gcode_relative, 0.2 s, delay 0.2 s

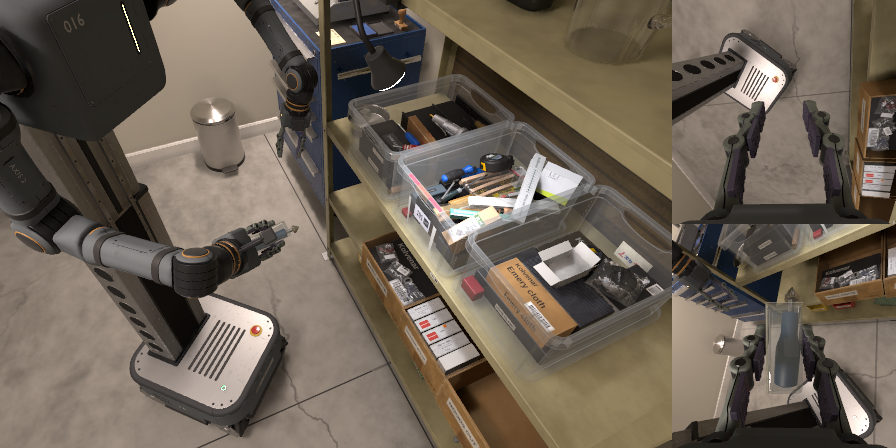R 379 -6 237, 8 85 -52, 64 -44 -63, 34. L 225 382 128, -19 -12 -97, 80 55 -22, 42. Camera 713 -482 907, -25 62 -75, 93 36 -1

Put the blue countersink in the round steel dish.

T1 G91 G1 X-28.4 Y-4.7 Z-2.9 A-0.2 B-0.5 C1.7 S0.0
T2 G91 G1 X7.5 Y-52.1 Z26.7 A-6.2 B3.4 C9.3 S42.2
